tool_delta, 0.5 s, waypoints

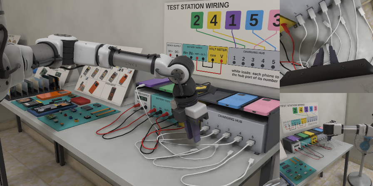R 162 354 752, 23 96 15, 52 0 -85, 18. Camera 407, 0 27 96, 100 1 0

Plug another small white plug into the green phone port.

R490500520520488506500
